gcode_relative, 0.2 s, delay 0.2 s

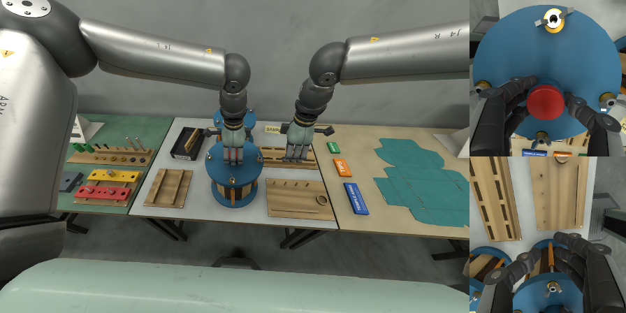R 502 -175 247, 0 -1 -100, -100 -1 0, 18, tips 0 -19 145, 23 17 146, 0 17 147, -23 17 146. L 502 27 224, -1 0 -100, 100 1 -1, 46, tips 0 30 144, 23 -22 146, 0 -34 147, -23 -23 146. Base. Camera 133 3 680, 62 4 -78, 5 -100 0

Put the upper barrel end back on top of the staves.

T1 G91 G1 X0.0 Y0.0 Z0.0 A0.0 B0.0 C0.0 S18.4
T2 G91 G1 X0.0 Y0.2 Z-11.7 A0.0 B0.0 C0.0 S30.5
